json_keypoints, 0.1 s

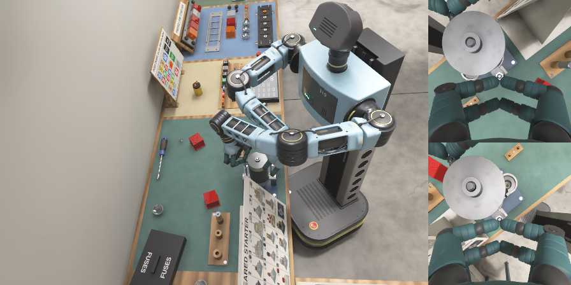R 336 53 958, 12 -28 -95, -93 -38 0, 0, tips 19 -8 109, 19 8 109, -19 6 107, -19 -6 107. L 439 -33 957, -13 28 -95, 93 38 -1, 1, tips 19 8 109, 19 -9 109, -19 -6 108, -19 6 108. Base. Camera 696 677 2124, -14 -59 -80, -89 42 -16
{"right": {"points": [321.9, 87.1, 1072.1, 345.3, 56.8, 957.9, 326.6, 49.1, 957.9], "thumb": [18.6, -8.1, 108.9], "index": [18.6, 8.4, 109.1], "middle": [-18.6, 5.5, 107.3], "ring": [-18.6, -5.9, 107.2]}, "left": {"points": [454.4, -66.2, 1071.4, 448.5, -28.6, 957.1, 429.4, -36.4, 957.4], "thumb": [18.6, 8.3, 109.0], "index": [18.6, -8.6, 108.9], "middle": [-18.6, -6.3, 107.7], "ring": [-18.6, 6.2, 108.0]}, "base": [0.0, 0.0, 0.000]}

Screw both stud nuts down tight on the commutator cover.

{"right": {"points": [319.9, 87.1, 1071.6, 343.8, 57.3, 957.4, 325.4, 49.4, 957.4], "thumb": [18.6, -2.5, 104.8], "index": [18.6, 1.4, 103.6], "middle": [-18.6, 0.9, 103.8], "ring": [-18.6, -1.5, 103.8]}, "left": {"points": [455.2, -65.8, 1071.8, 448.3, -28.3, 957.6, 429.9, -36.2, 957.9], "thumb": [18.6, 5.8, 107.4], "index": [18.6, -5.0, 106.4], "middle": [-18.6, -4.2, 106.1], "ring": [-18.6, 4.1, 106.4]}, "base": [0.1, 0.0, 0.000]}
